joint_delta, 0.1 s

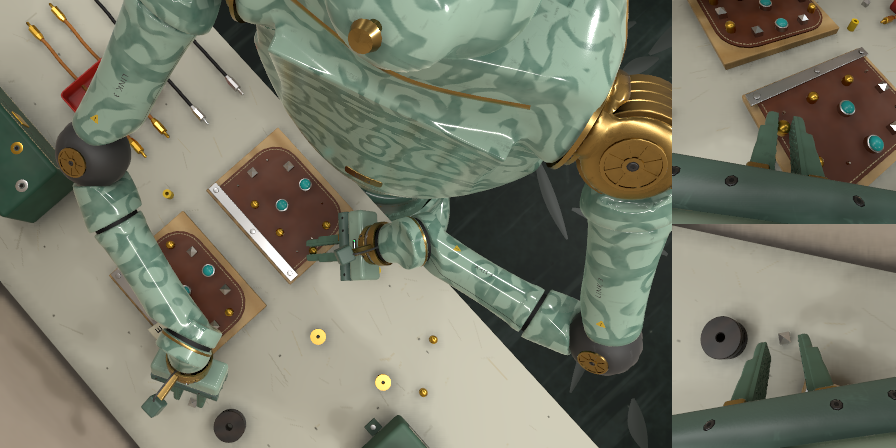R joints 58 21 -88 71 46 -59 -101, 583 -112 51, 55 7 -83, 13 -99 0, 30. L joints 44 32 -107 115 0 -47 -107, 269 -30 57, 36 -67 -64, -88 -47 -1, 14. Torso joints 443. Base. Camera 309 36 1125, -9 -5 -99, -44 90 -1

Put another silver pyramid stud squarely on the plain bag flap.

R500500500499500501499500 L502486502485505503500486 B500500500
